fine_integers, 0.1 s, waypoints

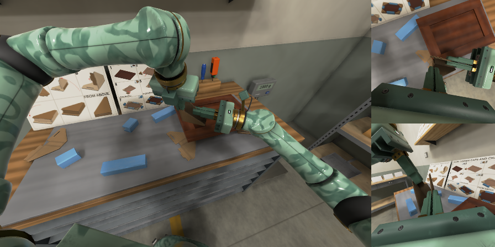R 499 49 217, 10 100 1, 99 -10 7, 2. L 465 98 253, 38 -3 -93, -11 -99 -1, 2. Base. Head 12 45. Camera 158 17 495, 69 15 -71, 21 -98 0
49851,4917,21717,-12461,-12073,-13330,211,46475,9845,25322,30699,-1664,6021,184,0,0,0,2087,7866

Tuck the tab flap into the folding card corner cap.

49705,4903,21823,-11123,-13995,-15180,33,47911,9747,24835,30667,-1604,6011,0,20,-20,-8,1923,7889
